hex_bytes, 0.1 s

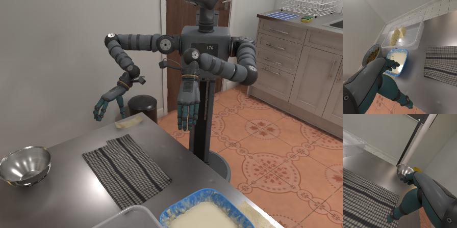R -261 651 974, -9 93 -36, -76 -30 -58, 96, tips 15 -12 123, 21 106 124, 4 106 125, -13 107 122, -28 104 102. L 40 560 832, 0 100 0, 14 0 99, 96, tips 15 12 123, 21 -106 124, 4 -106 125, -13 -107 122, -28 -104 102. Camera 832, 0 55 84, 100 1 0

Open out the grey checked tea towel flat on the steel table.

7B877A81A89479088F000800800800800800800800800800800800800800800800800800800800800800000800800800800800800800800800800800800800800800
